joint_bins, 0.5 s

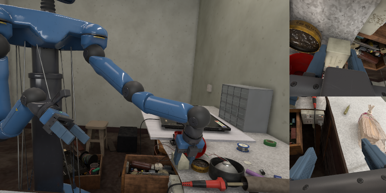R joints -25 -3 133 6 -70 149, 503 9 154, 74 46 -49, 66 -65 38, 94. L joints 11 57 31 -16 -108 -40, 624 384 35, -38 18 -91, -44 -90 0, 47. Torso joints 537. Camera 1060 -142 382, -80 59 -15, 58 81 5

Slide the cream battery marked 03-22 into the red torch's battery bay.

128 127 129 128 128 128 255 125 128 135 128 121 128 100 128
